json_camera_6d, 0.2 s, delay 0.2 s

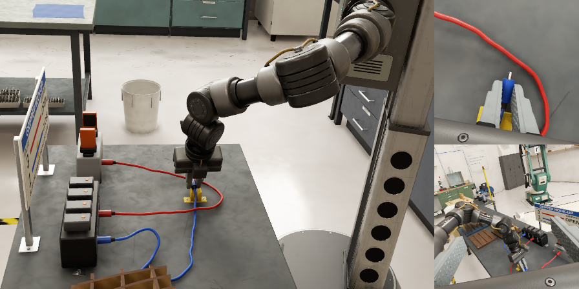R 155 -502 1432, -43 47 -77, -90 -29 33, 110. L -60 97 1359, -14 64 75, 98 -4 21, 13. Camera 766, 8 -87 -48
{"right": {"position": [0.155, -0.502, 1.432], "rotation": [0.069, -0.836, -0.544, -0.899, -0.289, 0.330], "gripper": 0.110}, "left": {"position": [-0.060, 0.097, 1.359], "rotation": [-0.168, -0.766, 0.621, 0.976, -0.042, 0.212], "gripper": 0.013}}

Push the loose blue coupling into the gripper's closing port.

{"right": {"position": [0.155, -0.502, 1.432], "rotation": [0.069, -0.836, -0.544, -0.899, -0.289, 0.330], "gripper": 0.110}, "left": {"position": [-0.059, 0.103, 1.364], "rotation": [-0.168, -0.766, 0.621, 0.976, -0.041, 0.214], "gripper": 0.000}}
